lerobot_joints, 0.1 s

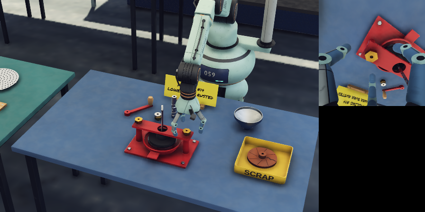R joints -3 51 67 -1 57 92, 626 37 920, -1 -1 -100, 3 -100 1, 98, tips 0 -58 147, 50 29 147, -48 29 147. Torso joints 308. Base. Camera 2041 475 2047, -77 -30 -57, -36 93 0
{"j1.pos": -3.5, "j2.pos": 51.0, "j3.pos": 67.3, "j4.pos": -0.7, "j5.pos": 56.6, "j6.pos": 92.2, "grip.pos": 69, "thumb_x.pos": 0.0, "thumb_y.pos": -57.6, "thumb_z.pos": 147.3, "index_x.pos": 50.1, "index_y.pos": 28.7, "index_z.pos": 146.6, "middle_x.pos": -47.7, "middle_y.pos": 29.3, "middle_z.pos": 147.2, "t1.pos": 308.0, "forward.pos": 0.0, "left.pos": 0.0, "turn_left.pos": 0.0}

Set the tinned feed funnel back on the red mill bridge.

{"j1.pos": -4.0, "j2.pos": 48.0, "j3.pos": 69.2, "j4.pos": -0.8, "j5.pos": 57.8, "j6.pos": 91.7, "grip.pos": 98, "thumb_x.pos": 0.0, "thumb_y.pos": -76.6, "thumb_z.pos": 146.8, "index_x.pos": 68.0, "index_y.pos": 39.4, "index_z.pos": 146.3, "middle_x.pos": -68.1, "middle_y.pos": 39.8, "middle_z.pos": 146.2, "t1.pos": 308.0, "forward.pos": 0.0, "left.pos": 0.0, "turn_left.pos": 0.0}
